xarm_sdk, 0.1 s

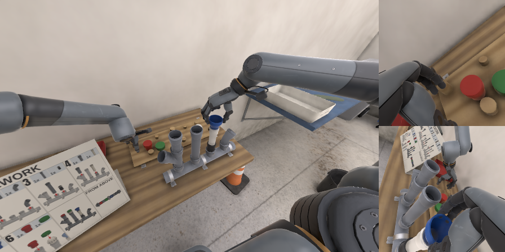R 478 -264 287, 2 0 -100, 38 93 1, 48, tips 16 14 123, 26 77 124, 6 79 124, -14 43 56. L 632 88 101, 0 1 -100, -99 -16 0, 61, tips 17 -8 123, 27 -86 125, 6 -86 125, -13 -40 66. Base. Head -19 41. Camera 126 -26 615, 71 -25 -66, -33 -94 0
right.set_servo_cartesian([477.8, -263.8, 287.1, 179.5, 0.9, 157.9])
right.set_gripper_position(423)
right.move_thumb(15.6, 13.8, 123.1)
right.move_index(26.3, 77.3, 124.2)
right.move_middle(5.6, 78.7, 124.0)
right.move_ring(-13.6, 42.9, 56.2)
left.set_servo_cartesian([631.6, 88.2, 101.2, -179.8, 0.3, -80.8])
left.set_gripper_position(543)
left.move_thumb(16.8, -8.1, 123.3)
left.move_index(27.1, -85.8, 124.5)
left.move_middle(5.6, -86.0, 124.7)
left.move_ring(-13.1, -40.0, 66.5)
base.move(0.0, 0.0, 0.0)
head.move(-19.4, 41.4)

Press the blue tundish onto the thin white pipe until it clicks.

right.set_servo_cartesian([478.3, -265.1, 285.9, 179.7, 0.1, 158.1])
right.set_gripper_position(285)
right.move_thumb(21.1, 60.9, 107.2)
right.move_index(24.5, 53.7, 118.6)
right.move_middle(5.6, 55.3, 116.7)
right.move_ring(-13.5, 43.2, 56.3)
left.set_servo_cartesian([634.0, 87.1, 100.0, -179.9, 0.4, -80.8])
left.set_gripper_position(547)
left.move_thumb(16.9, -7.9, 123.3)
left.move_index(26.8, -85.5, 124.5)
left.move_middle(5.6, -85.5, 124.0)
left.move_ring(-13.1, -39.9, 66.6)
